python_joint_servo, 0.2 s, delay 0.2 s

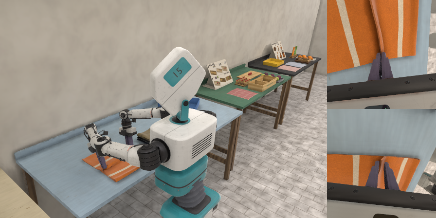R joints 80 7 -94 31 -80 91 -66, 559 -132 836, -28 8 -96, -96 -1 28, 15. L joints 76 4 -82 31 89 -94 -62, 553 103 835, -28 -9 -96, -96 -2 28, 3. Torso joints 377. Base. Camera -632 986 1880, 58 -71 -41, -77 -64 3
right.servo_j([1.390, 0.120, -1.644, 0.543, -1.390, 1.591, -1.161])
right.gripper.move(0.015)
left.servo_j([1.331, 0.069, -1.433, 0.540, 1.554, -1.639, -1.076])
left.gripper.move(0.003)
torso.move(0.377)
base.move(0.000, 0.000, 0.000)

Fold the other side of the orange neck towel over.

right.servo_j([1.416, 0.149, -1.640, 0.601, -1.403, 1.559, -1.136])
right.gripper.move(0.036)
left.servo_j([1.353, 0.086, -1.430, 0.585, 1.535, -1.616, -1.051])
left.gripper.move(0.036)
